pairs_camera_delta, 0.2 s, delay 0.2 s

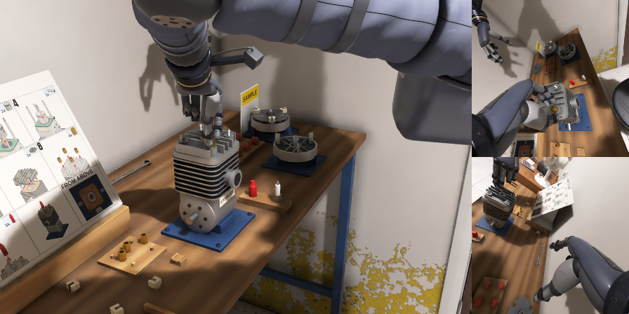R -110 -258 1244, 1 91 42, -69 32 -65, 96, tips 15 -12 123, 24 104 125, 7 106 125, -10 40 66, -21 39 59. L -46 -37 941, 1 91 42, -13 42 -90, 18, tips 15 -31 125, 24 -64 126, 6 -64 126, -10 -40 66, -22 -39 59. Base. Camera 1380, -1 -91 -42

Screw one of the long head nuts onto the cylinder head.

R: position x=+0 y=+0 z=+0 thumb thumb_x=+0 thumb_y=+0 thumb_z=+0 index index_x=+0 index_y=+2 index_z=-1 middle middle_x=+0 middle_y=+0 middle_z=+0 ring ring_x=+0 ring_y=+0 ring_z=+0 little little_x=+0 little_y=+0 little_z=+0 | L: position x=+1 y=+0 z=+0 rotation rx=-0.3 ry=-19.9 rz=-9.8 grip=+1 thumb thumb_x=+0 thumb_y=+0 thumb_z=+0 index index_x=+0 index_y=+0 index_z=+0 middle middle_x=+0 middle_y=+0 middle_z=+0 ring ring_x=+0 ring_y=+0 ring_z=+0 little little_x=+0 little_y=+0 little_z=+0 | base forward=+0 left=+0 turn_left=+0.0
